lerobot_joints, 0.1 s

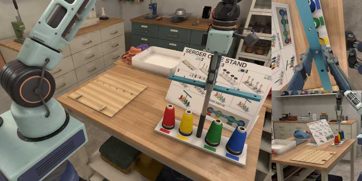R joints 8 42 -56 80 35 75 20, 443 -370 278, 0 -1 -100, -100 -8 0, 23. Torso joints 407. Base. Camera -137 -479 597, 67 50 -54, 58 -81 -3
{"j1.pos": 7.8, "j2.pos": 42.0, "j3.pos": -55.9, "j4.pos": 80.5, "j5.pos": 35.0, "j6.pos": 75.3, "j7.pos": 20.2, "grip.pos": 17, "t1.pos": 406.9, "forward.pos": 0.0, "left.pos": 0.0, "turn_left.pos": 0.0}

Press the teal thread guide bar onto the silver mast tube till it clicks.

{"j1.pos": 7.9, "j2.pos": 42.0, "j3.pos": -55.9, "j4.pos": 80.1, "j5.pos": 34.8, "j6.pos": 75.8, "j7.pos": 20.4, "grip.pos": 1, "t1.pos": 407.5, "forward.pos": 0.0, "left.pos": -0.1, "turn_left.pos": 0.0}
